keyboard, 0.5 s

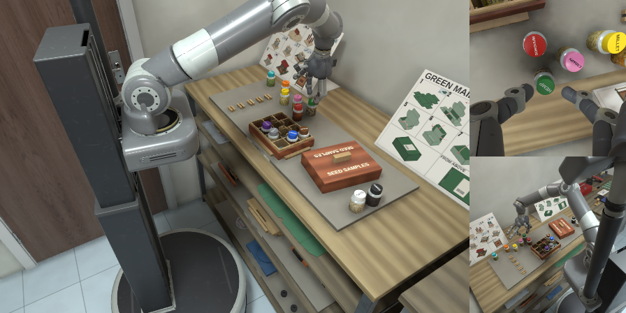R 292 675 1146, -3 99 10, -23 -11 97, 42, tips 0 -34 175, 30 122 159, 0 32 178, -30 125 157. Base. Camera 1633, -2 65 76, 100 3 0

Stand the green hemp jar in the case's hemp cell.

> f20 s1 x14 thumb 0 8 0 index 0 -1 2 middle 0 -7 0
